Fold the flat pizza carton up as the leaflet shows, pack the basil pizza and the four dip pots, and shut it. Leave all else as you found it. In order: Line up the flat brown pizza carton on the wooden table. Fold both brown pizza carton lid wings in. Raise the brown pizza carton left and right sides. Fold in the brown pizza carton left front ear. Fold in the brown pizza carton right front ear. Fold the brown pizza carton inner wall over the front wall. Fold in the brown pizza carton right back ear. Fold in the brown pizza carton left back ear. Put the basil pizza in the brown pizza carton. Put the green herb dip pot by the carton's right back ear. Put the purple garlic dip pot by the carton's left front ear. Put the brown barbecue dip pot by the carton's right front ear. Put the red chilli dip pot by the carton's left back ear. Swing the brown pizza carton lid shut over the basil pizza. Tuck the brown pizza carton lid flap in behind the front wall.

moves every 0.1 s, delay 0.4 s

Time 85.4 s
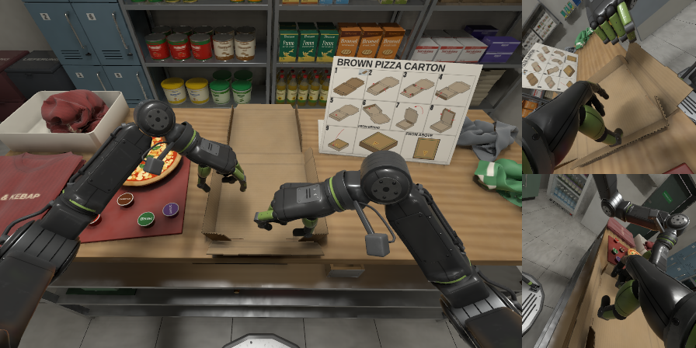C549 R509610307479598502403479510026t516519606i516575607m506544574r490540566l478539559e590613270 L476616339502600500400502501073t517502624i519400625m503428620r488445611l479456593e408596289 E500549

Ri500500501 Lt500502500l500494497
Rt500498505i499504507m500500506r500500501 Lm500499500r500497499
Rt501490513i500514515m499505523r499499514l501497506
Rt500479517i502524516m498528544r497515543l501502529
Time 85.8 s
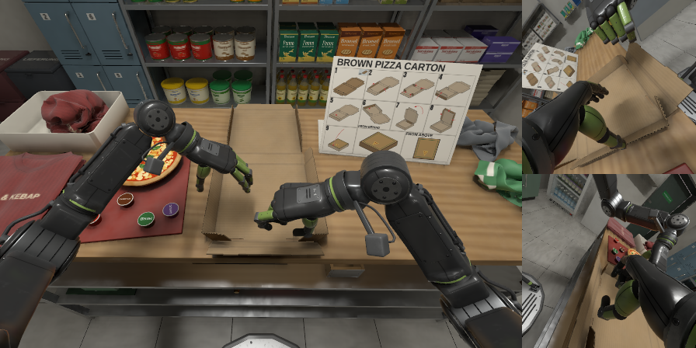C549 R509610307479598502403479510026t516519606i516575607m506544574r490540566l478539559e590613270 L476616339502600500400502501096t515511623i521394624m504394625r488396622l472398604e408596289 E500549

Rt500473511i503522509m498551544r497543553l497528547
Rt501479504i505515502m499557527r498565538l492557539
Rt499490500m500532509r499553514l492557516
Rt498496499m500517499r501527500l497540496
